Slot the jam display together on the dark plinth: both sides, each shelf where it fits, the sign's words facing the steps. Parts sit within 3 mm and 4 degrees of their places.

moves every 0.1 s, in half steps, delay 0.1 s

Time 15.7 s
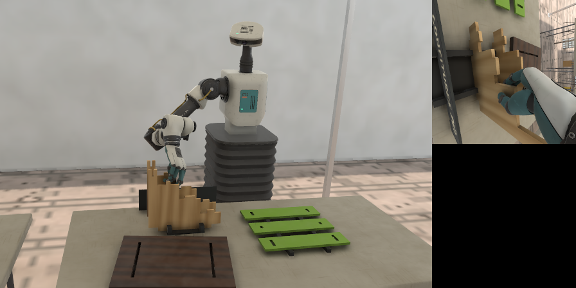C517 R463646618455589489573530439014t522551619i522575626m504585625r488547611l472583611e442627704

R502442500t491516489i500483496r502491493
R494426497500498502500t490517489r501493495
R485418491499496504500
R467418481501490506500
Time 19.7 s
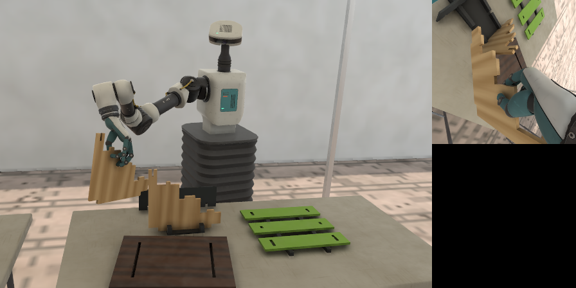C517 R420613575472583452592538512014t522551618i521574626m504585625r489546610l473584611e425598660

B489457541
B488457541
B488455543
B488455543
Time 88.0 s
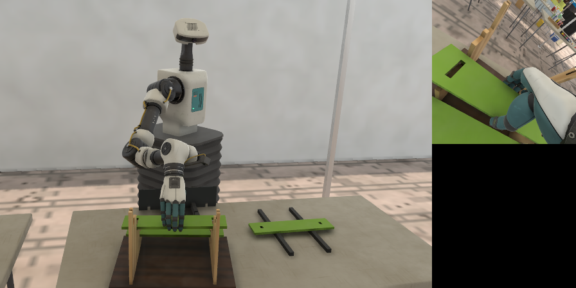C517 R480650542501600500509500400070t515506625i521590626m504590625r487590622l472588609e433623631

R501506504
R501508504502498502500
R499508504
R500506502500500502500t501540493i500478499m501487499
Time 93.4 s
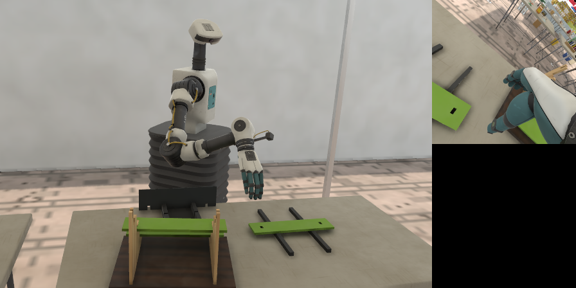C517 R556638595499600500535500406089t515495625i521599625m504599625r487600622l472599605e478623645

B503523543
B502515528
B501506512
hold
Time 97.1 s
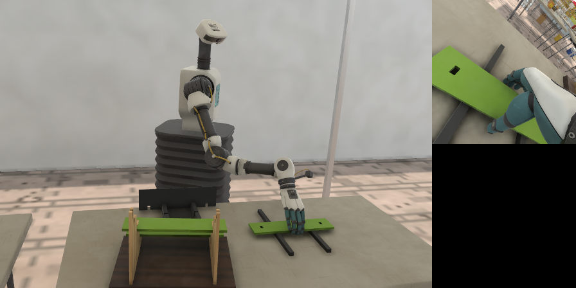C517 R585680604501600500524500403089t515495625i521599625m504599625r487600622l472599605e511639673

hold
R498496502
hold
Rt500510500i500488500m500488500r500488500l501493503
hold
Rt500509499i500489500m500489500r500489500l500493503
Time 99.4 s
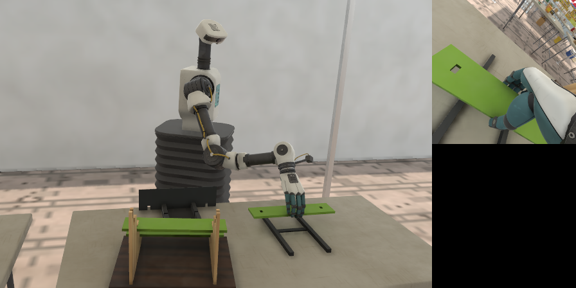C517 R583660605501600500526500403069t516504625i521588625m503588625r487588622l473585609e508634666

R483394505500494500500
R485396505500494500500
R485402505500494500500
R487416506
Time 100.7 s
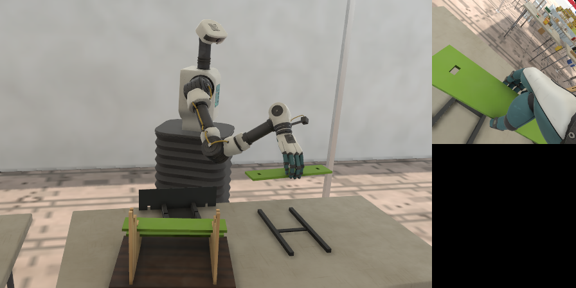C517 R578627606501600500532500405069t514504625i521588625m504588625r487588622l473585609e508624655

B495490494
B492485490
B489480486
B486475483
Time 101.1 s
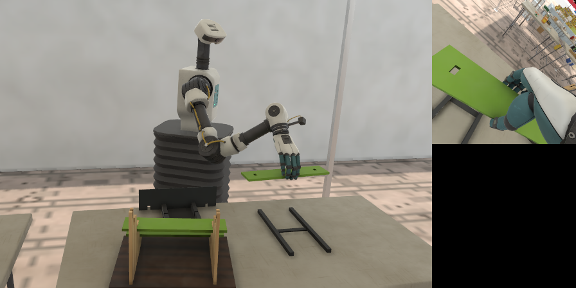C517 R569627598501600500529500404069t514504625i521588625m504588625r487588622l473585609e500624649

B483471481
B481468479
Rt502545492r501493499 B480466477
B479464475
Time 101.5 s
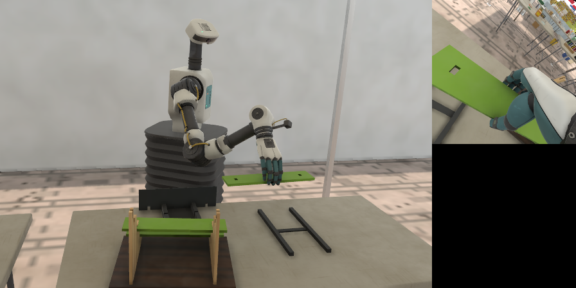C517 R551627584501600500524500403069t514504625i521588625m504588625r487588622l473585609e483624638

B478462474
B477460473
B478461473
B478462474
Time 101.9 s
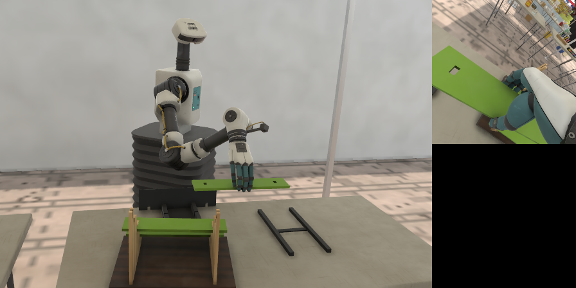C517 R520627564501600500516500401069t515504625i521588625m504588625r488588621l473585609e460624625

B479464475
B480465477
R501494504 B481468478
B484472481
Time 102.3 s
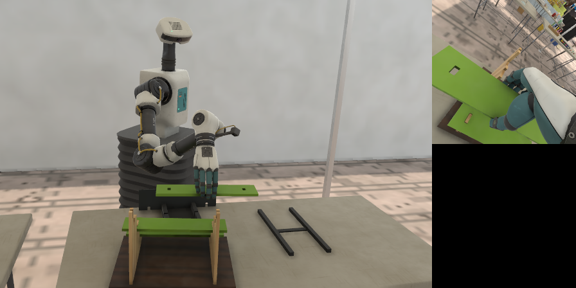C517 R495627550501600500509500400069t515504625i521588625m504588625r488588621l473585609e439624615

B486475483
B488479486
R504496503500500502500 B491484489
B494489493
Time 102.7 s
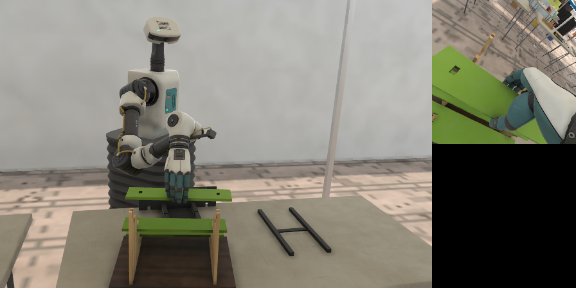C517 R478627542501600500504500400069t515504625i521588625m504588625r488588621l473585609e426624610

B497495497
hold
R501494504
Rt503545492r500492500
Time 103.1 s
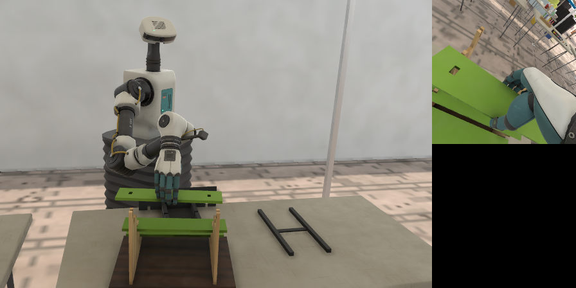C517 R476627541500600500504500400069t515504625i521588625m504588625r488588621l473585609e424624609

hold
hold
hold
hold
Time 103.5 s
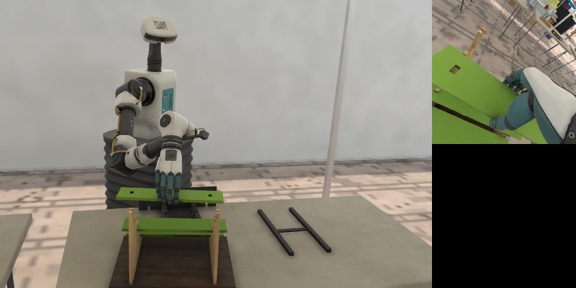C517 R476627541500600500504500400069t516503625i521588625m504588625r487588621l473585609e423624609

hold
R500494502
R501496494
R505496483500498500500
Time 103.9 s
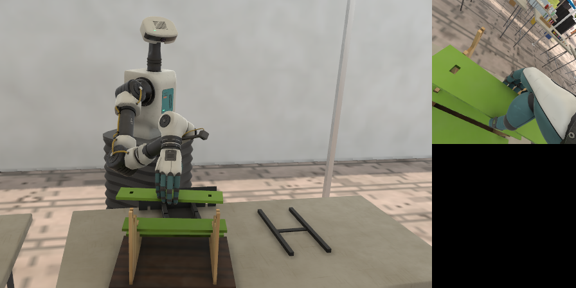C517 R476627541500600500504500400069t516503625i521588625m504588625r487588621l473585609e424624609

R513496464500496498500
R519496447499494496500
R518500438499494496500
R516506440498494498500
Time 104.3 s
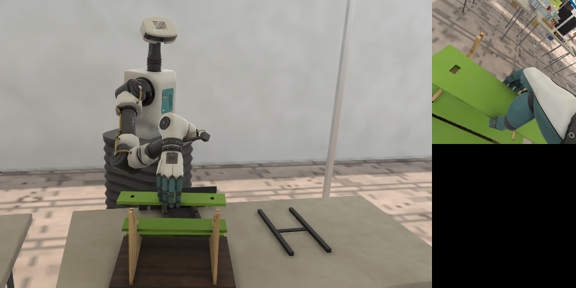C517 R479628530502600500507500400069t516503625i521588625m504588625r487588621l473585609e430620607

R511512455
R507514473498498500500
R502510488
R499504496
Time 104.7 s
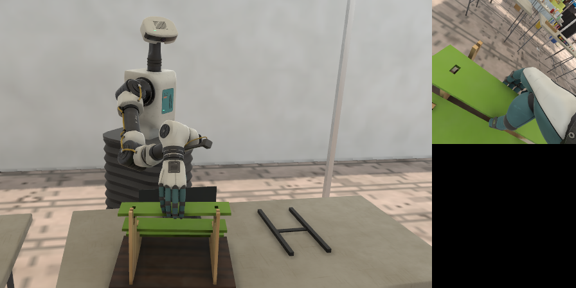C517 R481631523502600500509500400069t516503625i521588625m504588625r487588621l473585609e435618607

hold
hold
Rt500545492m500487499
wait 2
R500496502
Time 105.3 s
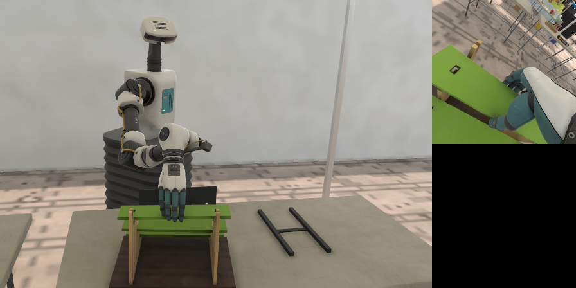C517 R481632523502600500509500400069t515503625i521588625m504588626r487588622l473585609e435618607

R500496500
R500498498
R501498496
R500502498
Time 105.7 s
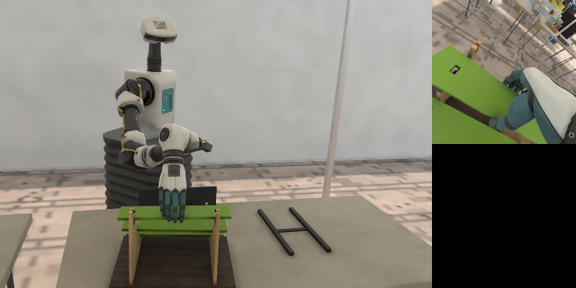C517 R481632521503600500509500400069t515503625i521588625m504588626r487588622l473585609e435617607

R500502502
R497504504
R497504504
R497504504
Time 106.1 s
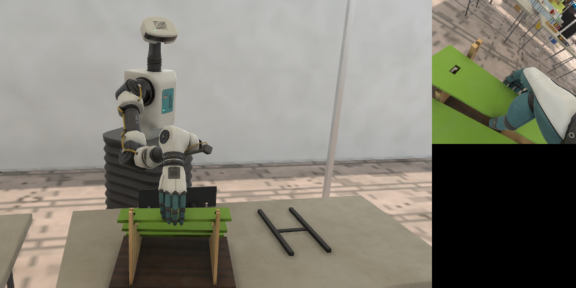C517 R481634521502600500509500400069t515503625i521588625m504588626r487588622l473585609e435618607

R497504504
R500506502
R500506502500500502500
R499506504
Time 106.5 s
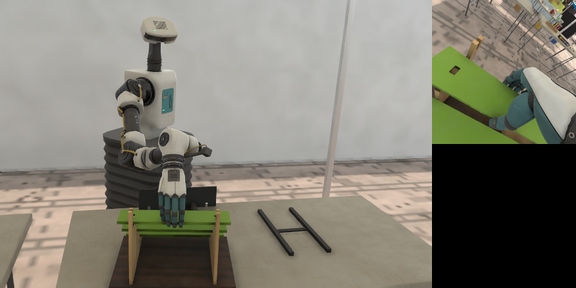C517 R481636521502600500509500400069t515503625i521588625m504588626r487588622l473585609e435619607

R499506504500500502500
R499504504500500502500
R500504502
hold
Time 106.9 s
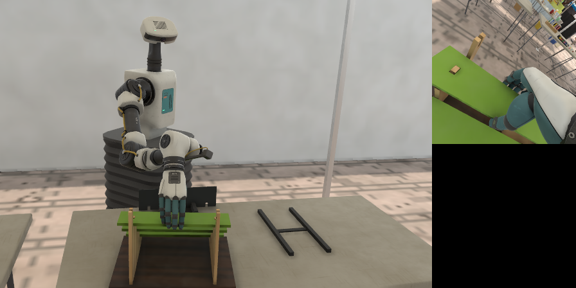C517 R481637521501600499509499400069t515503625i521588625m504588626r487588622l473585609e436619608

hold
hold
R500496502
hold
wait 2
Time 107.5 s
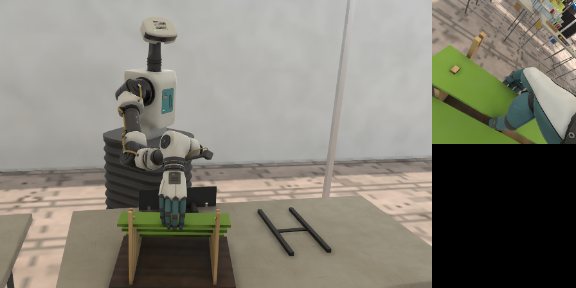C517 R481637521501600500509500400070t515503625i521588625m504588626r487588622l473585609e436619608

Rt499528498i500485499m500492499r501495500
Rt500505500i500497500m500499500r500499500
Rt500498500i500502500m500502500r500502500l500502500
Rt500497500i500504500m500504500r500504500
Rt500493500i500510500m500511500r500512500l500507499
Rt500490499i500512500m500512500r500511500l500512496
Rt500493500i500508500m500508500r500509500
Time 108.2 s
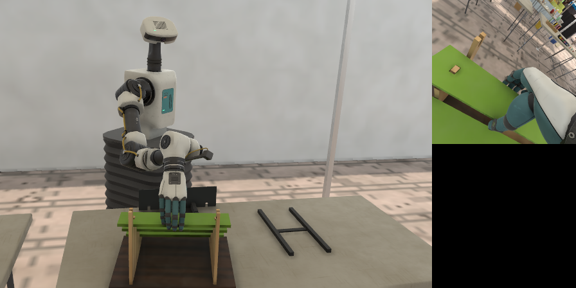C517 R481637521501600500509500400089t515494625i521599626m503598626r487598622l472593608e436619608

Rt500498500l500508496
hold
hold
R499490504
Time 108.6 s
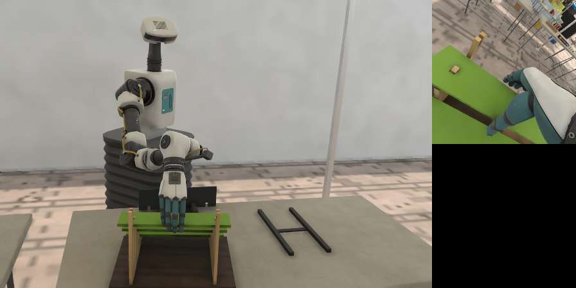C517 R481637521501600500509500400094t515492624i521601626m503601626r487602622l473598606e436619608

R497482506
R498468510
R497458516
R495454536500502500500
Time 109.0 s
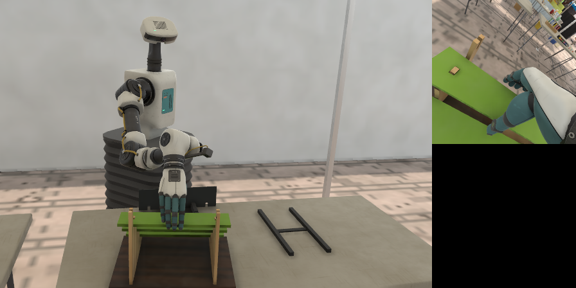C517 R481632522501600500509500400094t515492624i521601626m503601626r487602622l473598606e436618607

R489458557500504498500
R478472579498506498500
R466488591500508500500
R454506591502512500500
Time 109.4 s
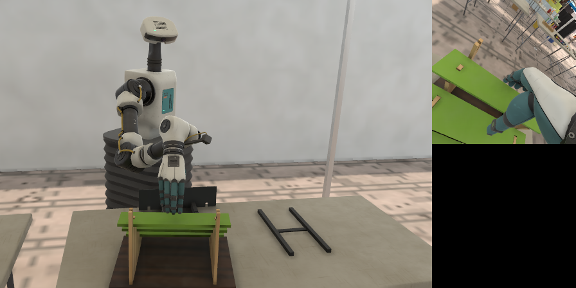C517 R478627534502600498506498400094t515492624i521601626m503601626r487602622l473598606e425623608

R447518581502514500500
R443536570502514500500
R447548561502514502500
R461558543504512503500
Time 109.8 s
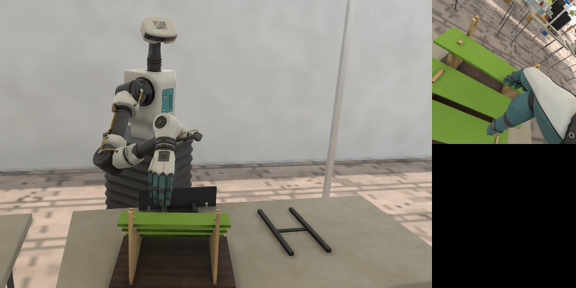C517 R467632549501600498497498400094t515492624i521601626m503601626r487602622l473598606e402622609

R476562528504508501500
R489554512502504500500
R497540506
R502524502
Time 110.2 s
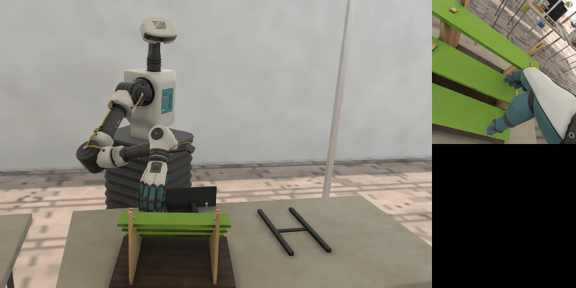C517 R463644554500600500492500400094t515492624i521601626m503601626r487602622l473598606e395624612

R502514502
hold
hold
hold
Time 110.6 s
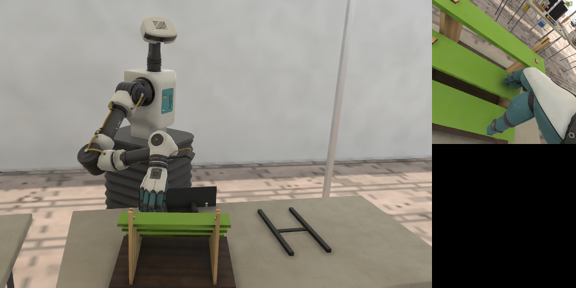C517 R463647554500600500492500400094t515492624i521601626m503601626r487602622l473598606e396625613

R502498502
R502502502
R502506502
R502508502
R502508502m501500500
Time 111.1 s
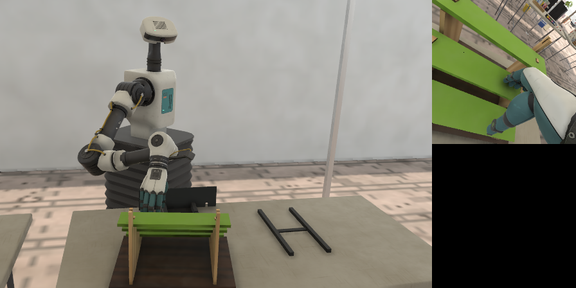C517 R463648554500600499492499400094t515492624i521601626m503601626r487602622l473598606e396626614

R502510502m501500500
R502510500m501500500
hold
hold
